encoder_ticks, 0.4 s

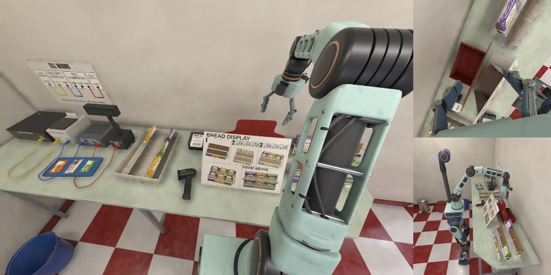R joints 12 29 0 73 0 75 36, 583 -114 339, 4 0 -100, -74 -67 -3, 109. Torso joints 436. Base. Camera 1 144 726, 71 8 -70, 12 -99 0
2186,2377,2053,2883,2053,2905,2454,109,436,0,0,2048

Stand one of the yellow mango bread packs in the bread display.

2186,2378,2053,2882,2053,2906,2455,109,436,1,66,2049
